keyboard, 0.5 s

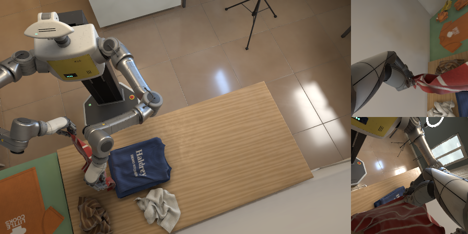R -499 1190 334, 22 95 -24, 72 1 69, 0, tips 17 41 135, 27 51 135, 7 53 137, -11 51 131. L -322 1162 103, 20 94 -29, 60 12 79, 0, tips 17 -40 135, 23 -54 135, 6 -48 133, -11 -51 131. Base. Camera 2459, 0 94 33, 100 0 0

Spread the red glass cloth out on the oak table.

R> d5 r26 s9 i2 e1 j3 L> d17 s18 k2 l4
